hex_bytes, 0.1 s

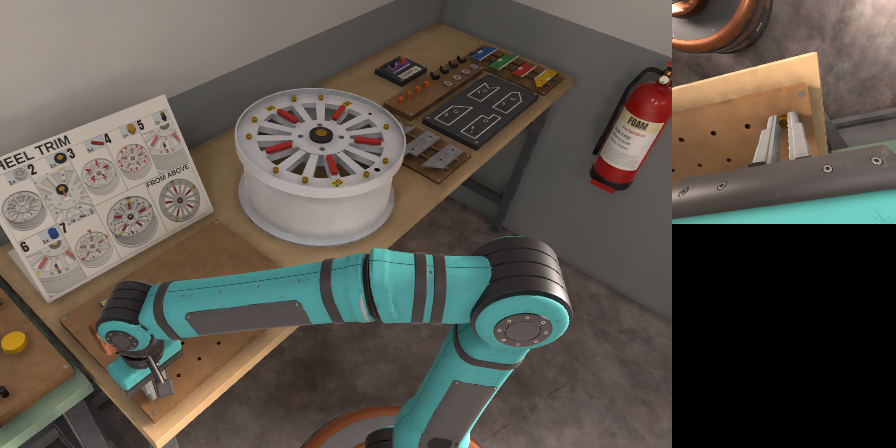R -251 904 479, 0 100 1, -65 1 -76, 11. Base. Camera 919, 6 70 71, 100 -8 0

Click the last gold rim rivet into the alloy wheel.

8007FE7DB800800800FFF800800800
